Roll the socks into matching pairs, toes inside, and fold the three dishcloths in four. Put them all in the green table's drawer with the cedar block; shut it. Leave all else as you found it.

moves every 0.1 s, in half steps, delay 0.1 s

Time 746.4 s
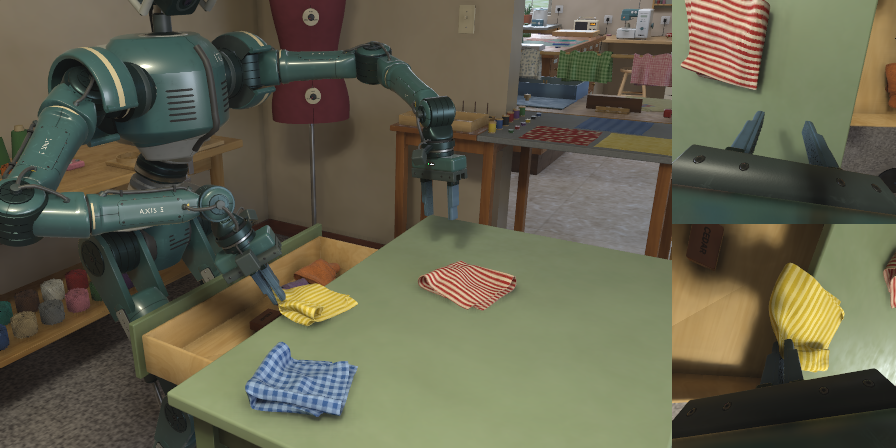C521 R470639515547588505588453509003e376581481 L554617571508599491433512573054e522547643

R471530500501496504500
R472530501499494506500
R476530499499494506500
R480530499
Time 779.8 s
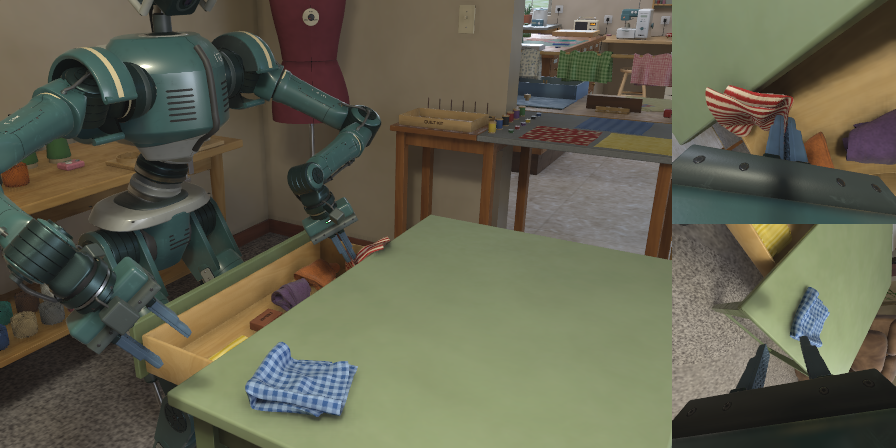C521 R443617440553579531568438539043e363563478 L506647583544589510413545482003e513585644

L486528504500500500500
L489526502
L492526503
L492526503
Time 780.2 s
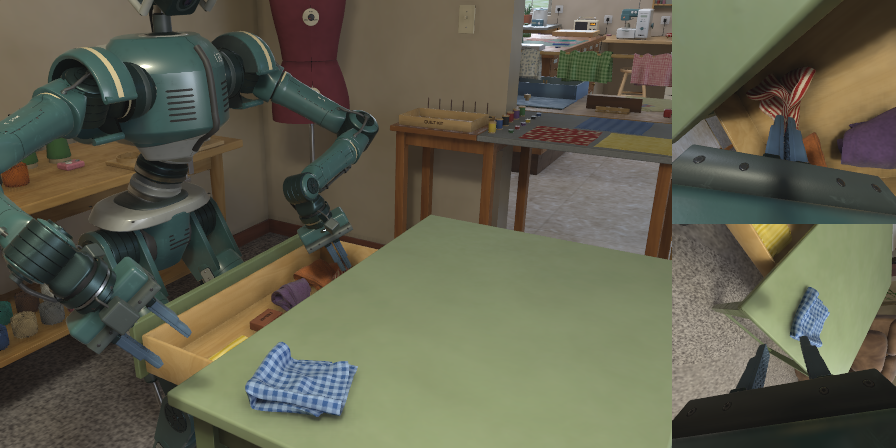C521 R443617440553579531568438539043e363563478 L504653584544589510413545482003e512588644

L491526501
L491524501
L491524501
L493522500
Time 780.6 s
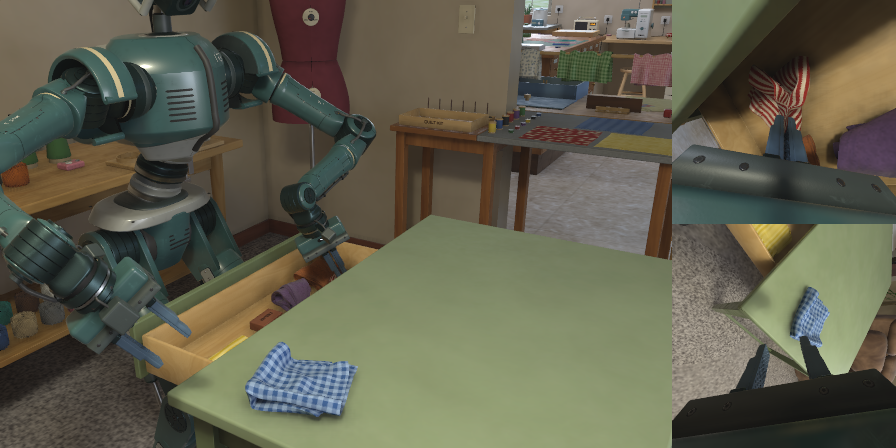C521 R443617440553579531568438539043e363563478 L502659584544589510413545482003e510591643

L493520500
L493518500
L492514498
L492510495
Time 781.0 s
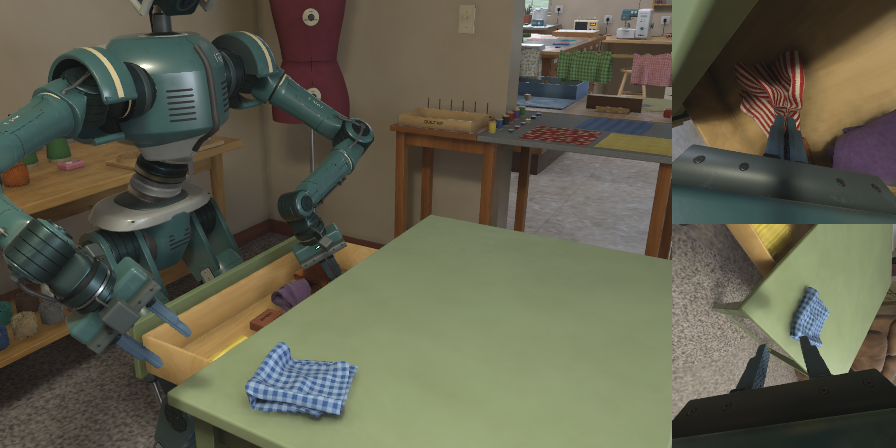C521 R443617440553579531568438539043e363563478 L501662584544589510413545482003e509593643

L492506495
L495504496
L495504496
hold
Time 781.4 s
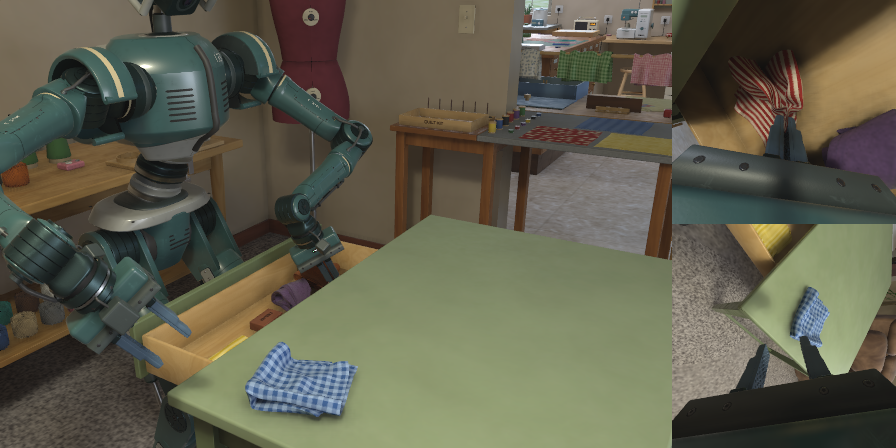C521 R443617440553579531568438539043e363563478 L499663583544589510413545482003e508594641

hold
hold
hold
hold
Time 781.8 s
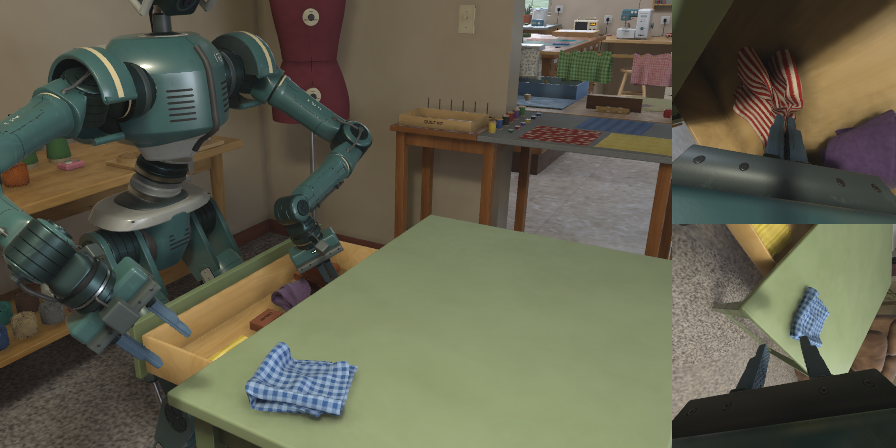C521 R443617440553579531568438539043e363563478 L499664583544589510413545482003e508594641

hold
hold
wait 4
L495498496500498500500e502494489
L491494489500496500500e503492479
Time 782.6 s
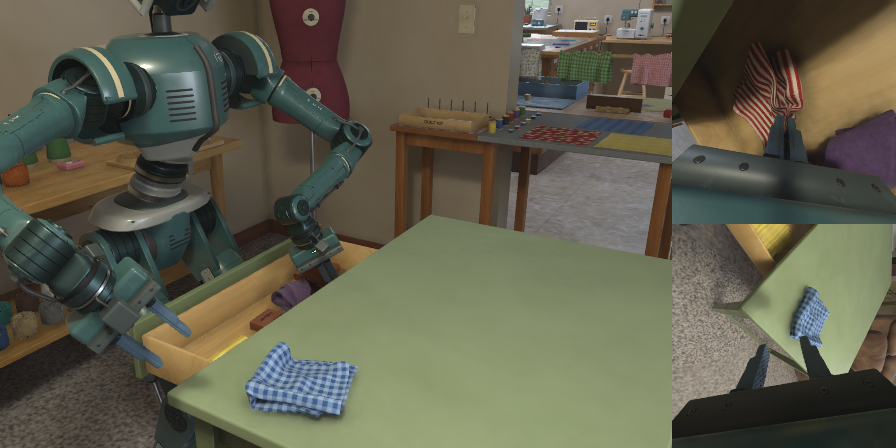C521 R443617440553579531568438539043e363563478 L499664583544589510413545482003e508593641

L489492483500496500500e501492473
L487492484500496500500e500492471
L486494483500494500500e499492469
L486496483500494500500e498494468
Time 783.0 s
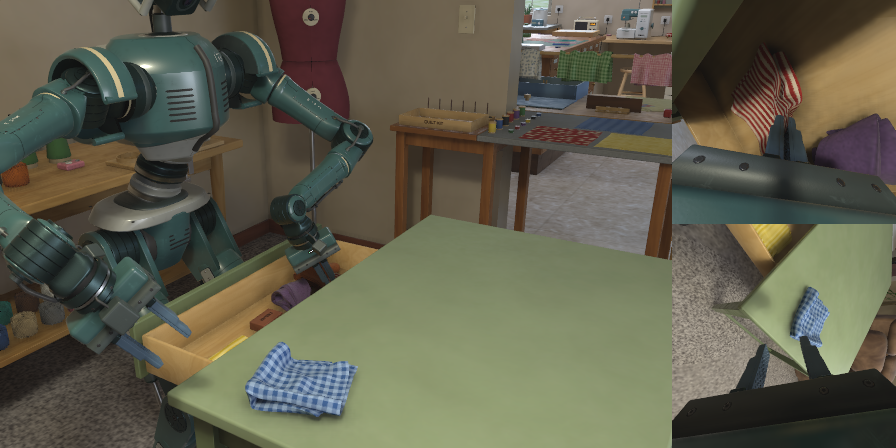C521 R443617440553579531568438539043e363563478 L496662579543589511413545479003e508592635

L487500480500496500500e496494469
L487502480500496500500e495496470
L486502478
L486506478500498500500
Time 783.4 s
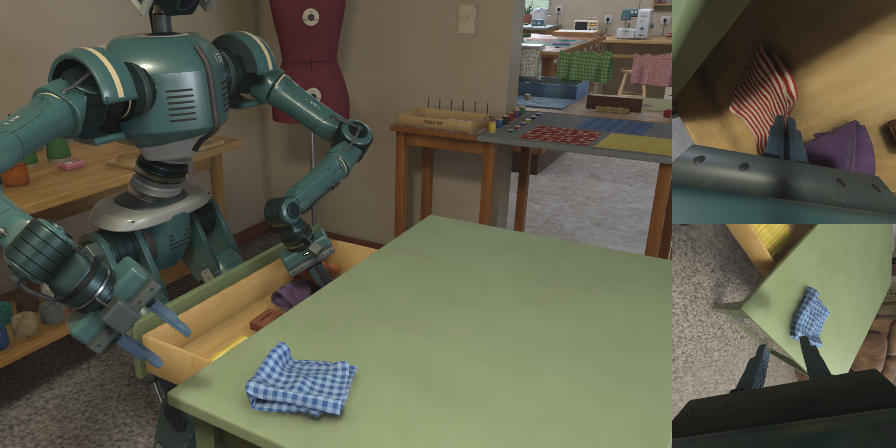C521 R443617440553579531568438540043e363563478 L494662575543589513414545476003e507591629

L489506483500496500500
L492504488
hold
hold
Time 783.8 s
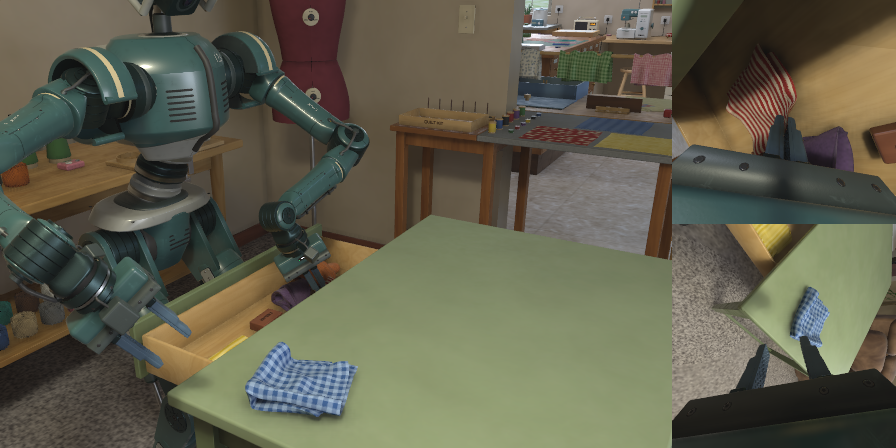C521 R443617440553579531568438539043e363563478 L492663572543589514414545474003e505592626

hold
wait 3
L500500500499500498527
hold
hold
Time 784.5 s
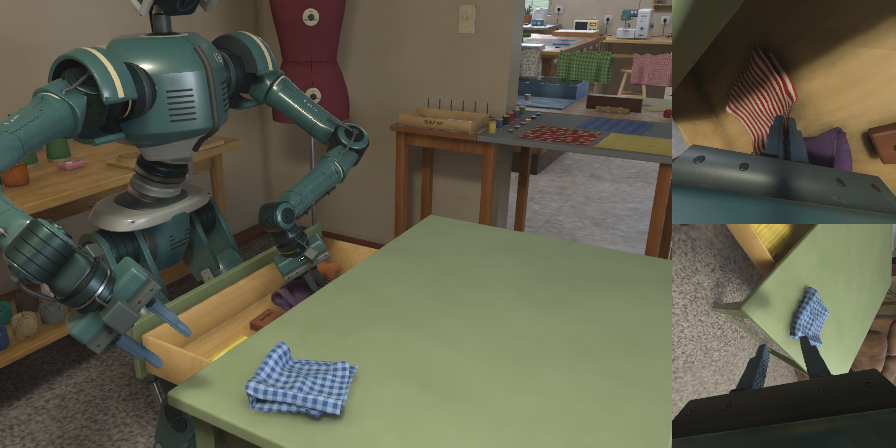C521 R443617440553579531568438539043e363563478 L492663572543589513415545474014e505592626

hold
hold
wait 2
L500498500
hold
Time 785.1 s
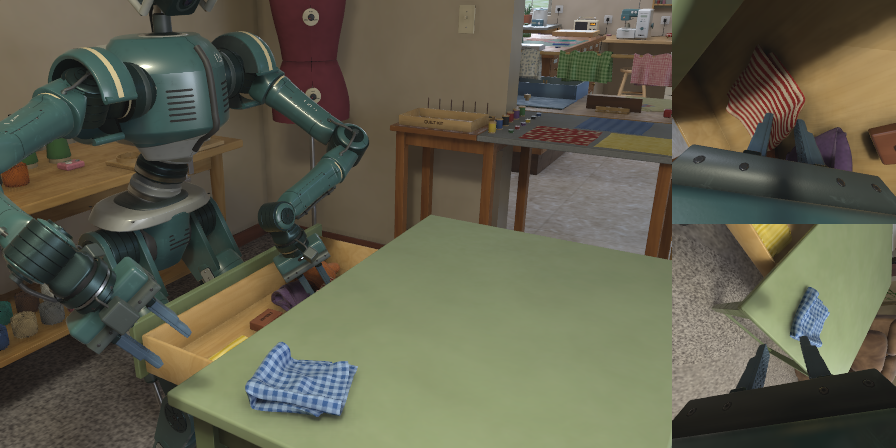C521 R443617440553579531568438539043e363563478 L492663572543589513415545474030e505592626

L496490498
L492478495e504486488
L484464494e509472477
L478456493e512462471
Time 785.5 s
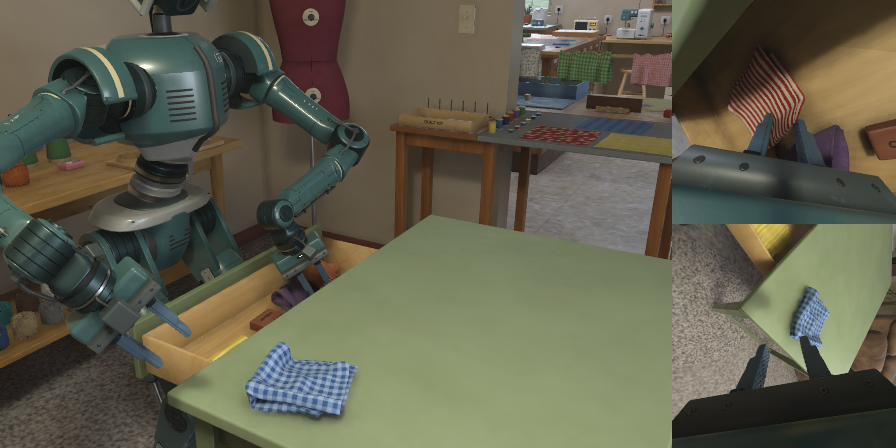C521 R443617440553579531568438539043e363563478 L491660571543589513415545474030e507589624

L478458493e511460469
L482464495e508468476
L489478498
hold
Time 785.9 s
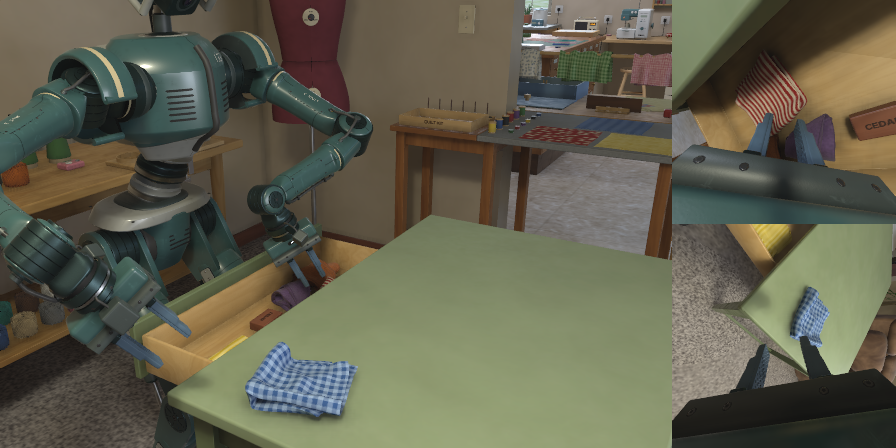C521 R443617440553579531568438539043e363563478 L486652570543589513415545474030e508583619

L500498500
hold
R500500500500500500504
R506502501496500505500 L499490503501500502500
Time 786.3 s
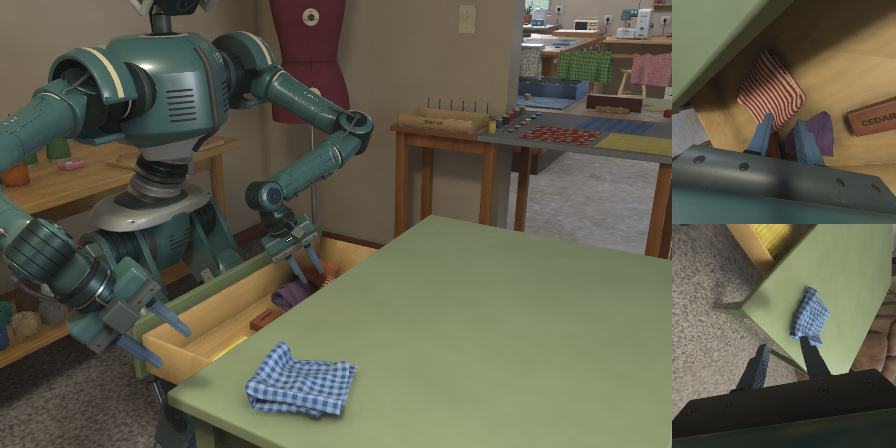C521 R443617440553579531568438539047e363563478 L486651570543589513415545474030e508583619

R516506502492498513505 L501474509499500506500
R529508505489496517500 L502456513497500507500
R535510506489496519503 L502446518497500507500e526456519
R539512505489496519500 L503440522498500508500e528444517
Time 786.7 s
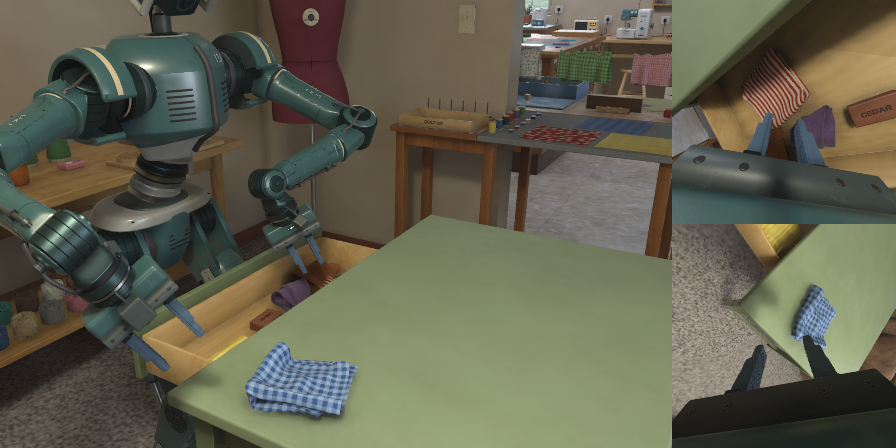C521 R448619441544586526573449545055e369563477 L486643573539591512413541474030e512578622

R541512504489498519504 L504438524498500508500
R544514505489498519500 L506440524498498508500e524456530
R545512507488496518504 L511446524497500507500e522450531
R542514506488496518500 L516454528497500507500e522448538
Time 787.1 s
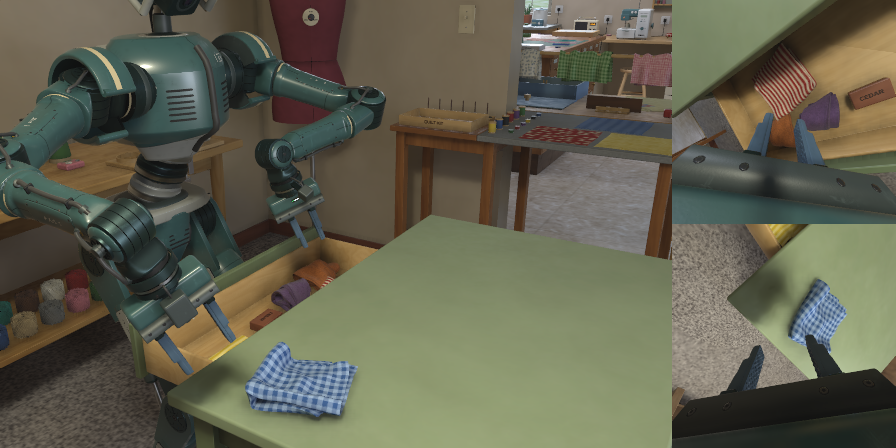C521 R457621441531593519578464551063e380564476 L487630578534593510411536473030e517567628

R539512505489496519503 L519460533497500507500
R534514504489496519500 L525466539495500508500
R527514504488496518500 L530466542495500508500
R521516503489496517500 L536468551495500508500
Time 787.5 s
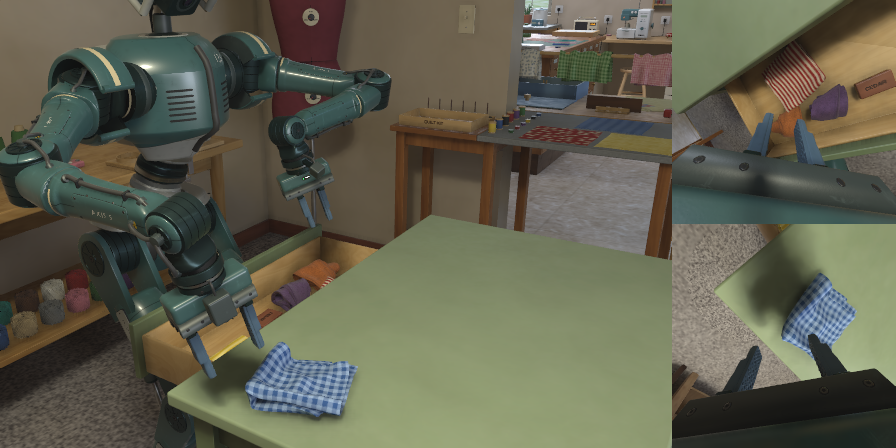C521 R464624442517598511581479556066e391564476 L492622586529595507409530472030e521560642

R517518503492498513500 L539470556495500508500
R516522502492498510500 L542472561495500508500
R514524500492498510500 L546472563495500508500
R513526501494498509500 L547474565495500508500
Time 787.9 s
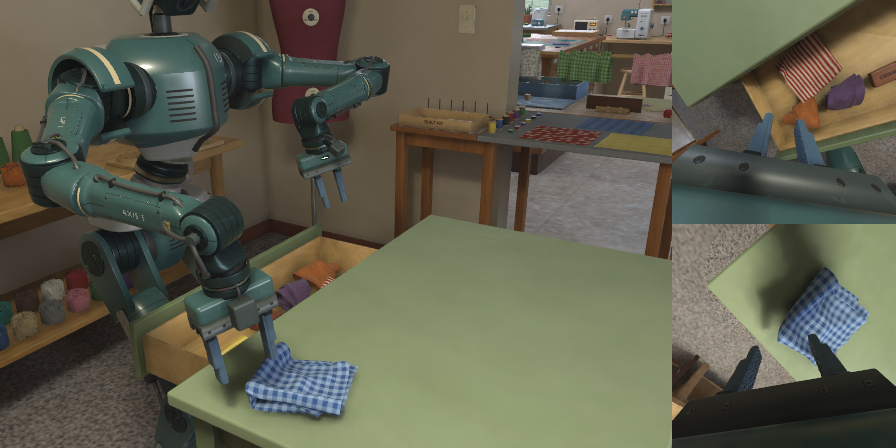C521 R468628443508599506581490558066e399565478 L501616598524597503407523471030e520555664

R511526502494498509500 L547478565497500507500
R506526501492498510500 L545480566496500505500
R504522499492498510500 L544480564494500506500
R502522499494498506500 L545482566494500506500
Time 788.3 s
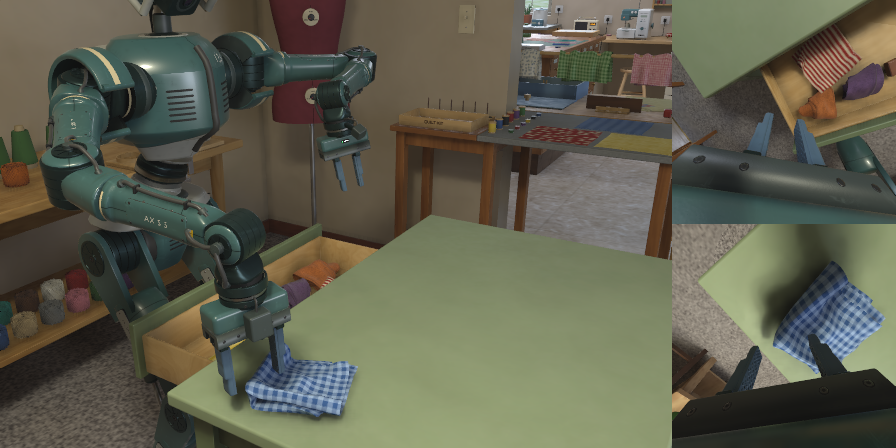C521 R469633443501600501580498559066e404566480 L511612612519598500406518471030e512552687

R500522500 L552484569496500505500
R500522500 L554484572496500505500
R500520500 L556484578496500505500
R500518500 L555486577497502502500
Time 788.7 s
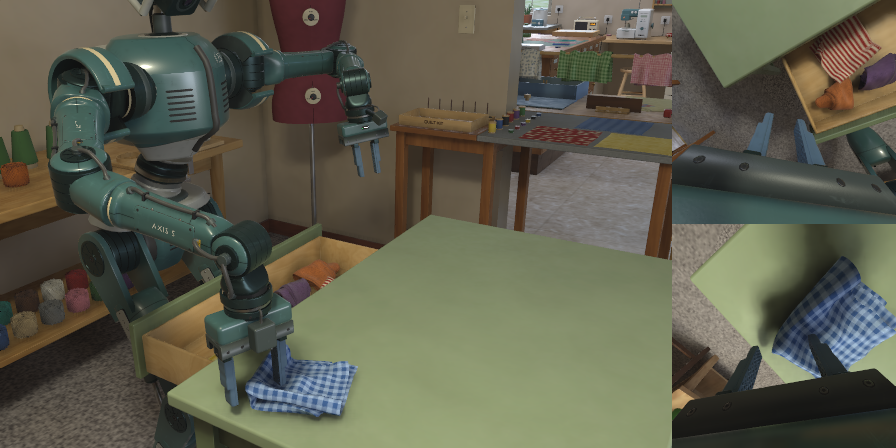C521 R469638443500600500580500560066e405568481 L522608628515599496405513470030e499551703

R500516500 L553488573497502502500
R500514500 L542490556495500503500
R500510500 L529494541496500505500
R500506500 L515498523
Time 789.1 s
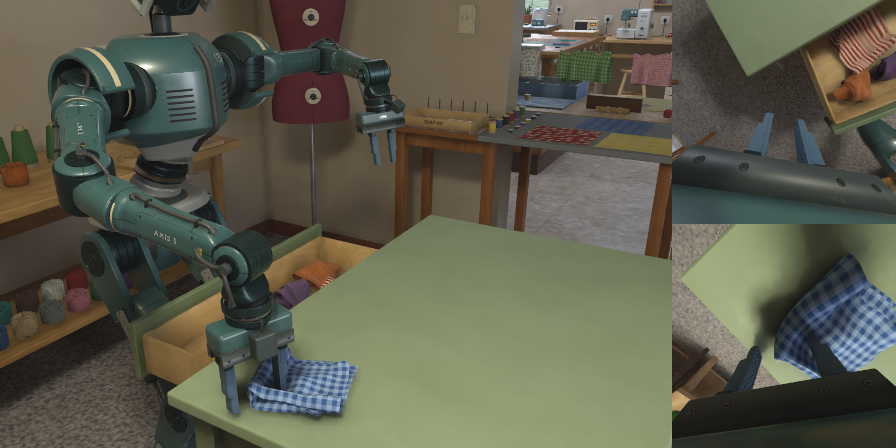C521 R469641443500600500580500560066e406570481 L531606640512599493405510470030e490550711

L507498510
hold
hold
hold
hold
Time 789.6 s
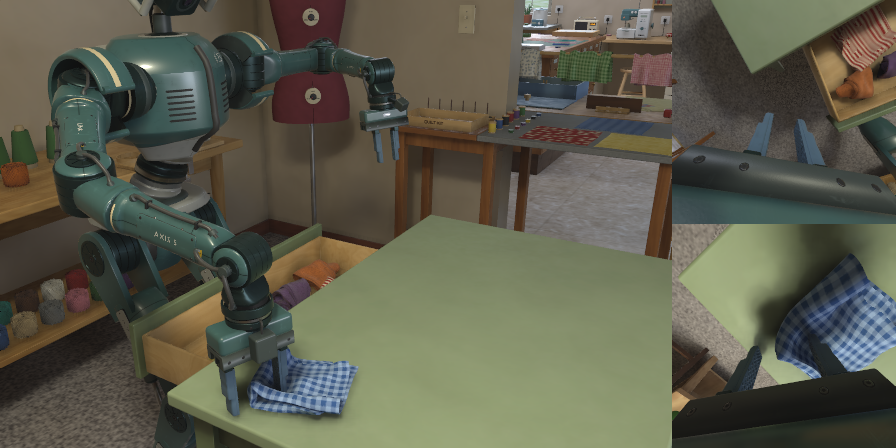C521 R469641443501600500580500560066e406570481 L532606642512599493405509471030e489550711

R494502506501508502500
R485502514501516502500
R478502521500520500500e462494486
R476502525500520500500
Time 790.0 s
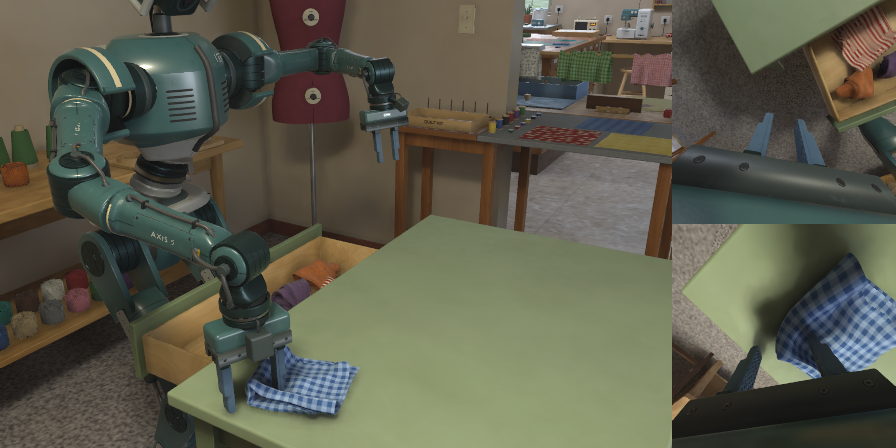C521 R467641445500600500585500552066e401569480 L532606642512599493405509471030e489550711

R474500529501518502500
R473502532501518502500
R471502533501518502500
R470502531502518499500 L500500500
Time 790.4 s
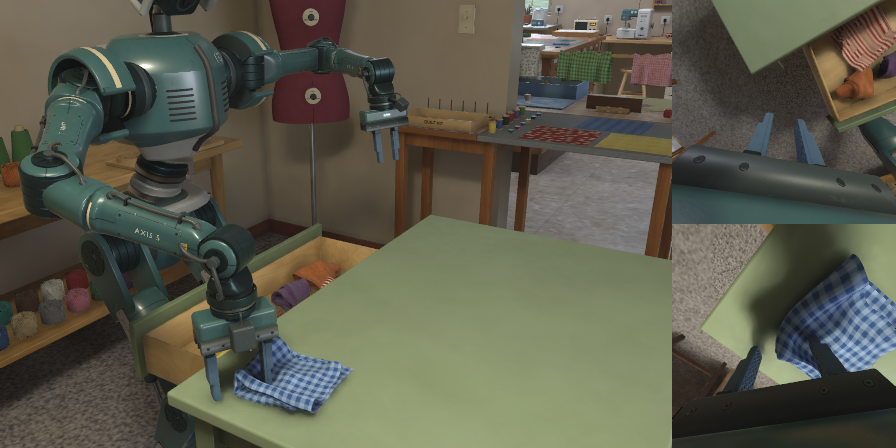C521 R461641452500600500592500540066e393569478 L532606642512599493405509471030e489550711

R470502531502520499500
R472502530501520502500
R473502532501518502500
R473502532501518502500
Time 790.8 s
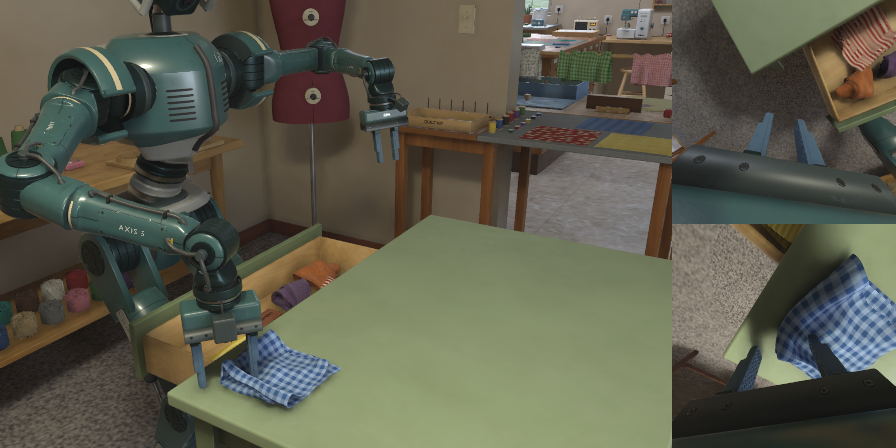C521 R455641458500600500596500527066e384568477 L532606642512599493405509471030e489550711

R471502533501518502500
R468502535501518502500
R468502535501518502500
R471502533501520502500
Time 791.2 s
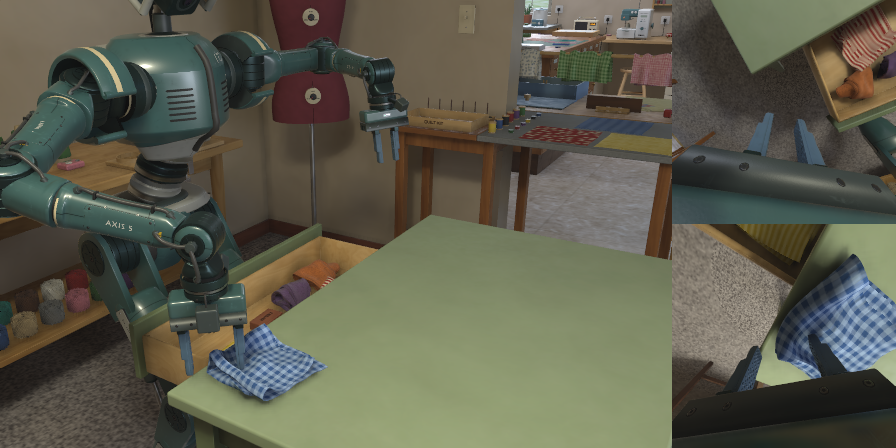C521 R449641465500600499599500514066e377567477 L532606642512599493405509471030e489550711

R475502531503520501500
R479502526502518499500
R484502520500518500500
R490502514501516502500
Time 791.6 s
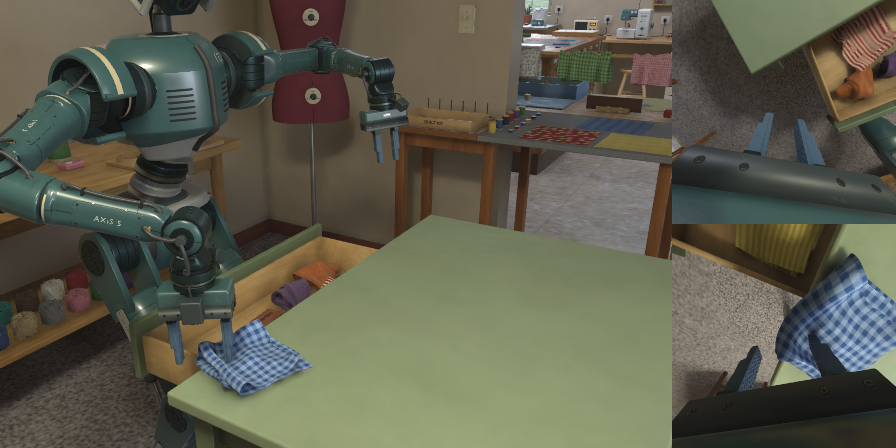C521 R444641471501600500600499499066e371567477 L532606642512599493405509471030e489550711

R494502506501510502500
hold
hold
hold
R500494500499502496500
